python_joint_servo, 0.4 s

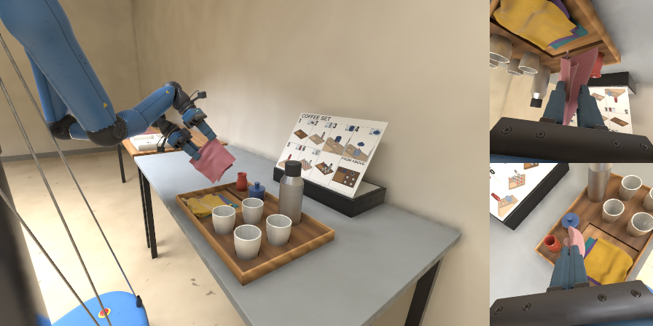R joints -38 18 96 -44 -103 -112, 543 -42 1064, 49 -48 -73, -70 -71 0, 2. L joints -18 -7 108 25 -57 -33, 502 -1 984, 55 -55 -63, 71 71 1, 22. Torso joints 798. Base. Camera 172 -850 1233, 52 80 -30, 84 -54 2
right.servo_j([-0.671, 0.316, 1.683, -0.774, -1.802, -1.956])
right.gripper.move(0.002)
left.servo_j([-0.306, -0.118, 1.891, 0.439, -0.987, -0.574])
left.gripper.move(0.022)
torso.move(0.798)
base.move(0.000, 0.000, 0.000)

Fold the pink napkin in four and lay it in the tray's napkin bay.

right.gripper.move(0.001)
left.servo_j([-0.308, -0.120, 1.837, 0.514, -0.868, -0.638])
